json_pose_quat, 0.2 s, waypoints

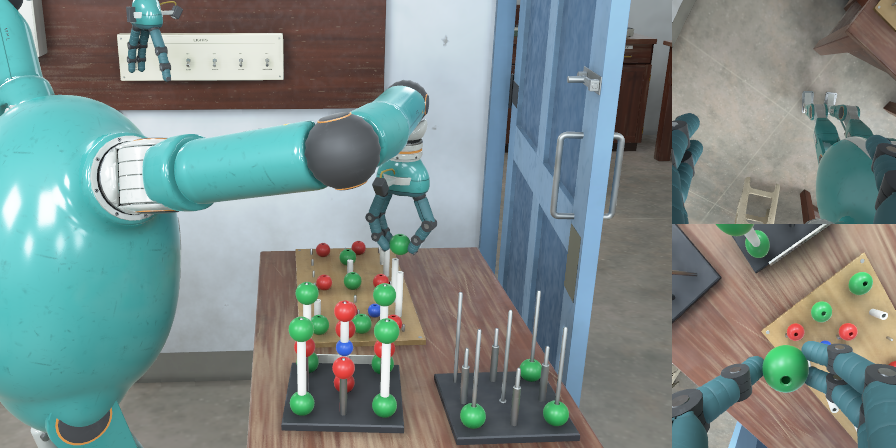R 401 -366 180, 0 0 -100, -37 93 0, 28, tips 0 -23 145, 12 22 146, -12 22 146. L 294 326 389, 0 0 -100, 0 -100 0, 126, tips 0 75 145, 12 -74 147, -12 -74 147. Base. Camera -439 -1275 657, 58 74 -34, 79 -61 1
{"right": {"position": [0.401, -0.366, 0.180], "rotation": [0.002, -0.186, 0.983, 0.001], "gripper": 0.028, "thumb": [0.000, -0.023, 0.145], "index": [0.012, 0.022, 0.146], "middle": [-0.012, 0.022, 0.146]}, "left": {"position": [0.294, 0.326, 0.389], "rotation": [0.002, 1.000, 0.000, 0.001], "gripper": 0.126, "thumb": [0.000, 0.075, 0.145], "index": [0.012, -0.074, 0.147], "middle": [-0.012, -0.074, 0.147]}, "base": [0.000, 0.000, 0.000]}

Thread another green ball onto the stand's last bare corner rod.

{"right": {"position": [0.392, -0.420, 0.191], "rotation": [0.001, -0.186, 0.983, -0.001], "gripper": 0.013, "thumb": [0.000, -0.015, 0.143], "index": [0.012, 0.017, 0.144], "middle": [-0.012, 0.015, 0.144]}, "left": {"rotation": [0.001, 1.000, 0.000, 0.001]}}
